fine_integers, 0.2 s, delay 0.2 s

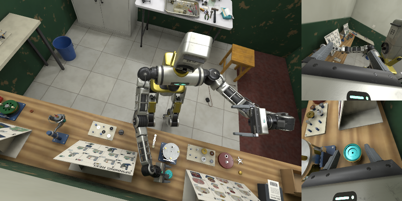R 622 -51 51, 13 72 -68, 98 -17 0, 76. L 415 166 546, -11 -98 -15, -98 8 19, 110. Base. Camera 625 -291 1161, -44 11 -89, 4 99 11
62219,-5085,5093,-19031,-15947,-8315,7609,41470,16585,54575,13334,-12354,9176,11000,0,0,0

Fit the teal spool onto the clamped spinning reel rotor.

62224,-5047,4905,-19039,-15948,-8316,5109,41472,16581,54578,13334,-12354,9177,11000,-22,-2,-1
